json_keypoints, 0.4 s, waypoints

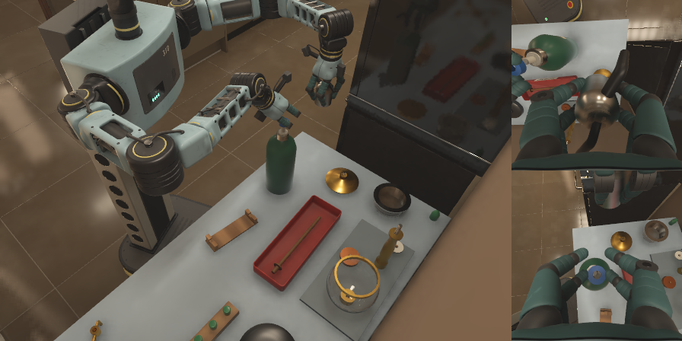R 459 87 315, 30 57 -77, 89 -46 0, 21, tips 19 -19 131, 19 19 131, -19 20 131, -19 -20 131. L 537 187 333, 0 0 -100, 40 91 0, 28, tips 19 23 130, 19 -22 130, -19 -22 130, -19 22 130. Base. Camera 677 -713 1041, -24 60 -76, 93 36 0
{"right": {"points": [423.4, 18.6, 407.8, 440.5, 96.0, 315.4, 477.2, 77.0, 315.4], "thumb": [18.5, -18.9, 131.2], "index": [18.6, 18.7, 131.2], "middle": [-18.6, 19.6, 131.2], "ring": [-18.6, -19.7, 131.0]}, "left": {"points": [536.9, 186.4, 452.7, 546.4, 208.6, 332.7, 527.1, 164.7, 332.6], "thumb": [19.2, 22.6, 130.1], "index": [18.6, -21.6, 129.6], "middle": [-18.6, -21.7, 130.0], "ring": [-18.6, 21.7, 129.5]}, "base": [0.0, 0.0, 0.000]}

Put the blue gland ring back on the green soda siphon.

{"right": {"points": [421.3, 24.5, 399.2, 438.5, 102.6, 307.3, 475.4, 83.4, 307.3], "index": [18.6, 19.0, 131.3], "middle": [-18.6, 13.6, 129.2], "ring": [-18.6, -14.2, 129.6]}, "left": {"points": [536.9, 185.8, 453.2, 543.3, 201.0, 333.2, 530.1, 171.0, 333.2], "thumb": [17.3, -4.4, 118.1], "index": [27.6, 19.4, 102.6], "middle": [-8.6, 18.3, 105.0], "ring": [-9.6, -19.3, 102.5]}}
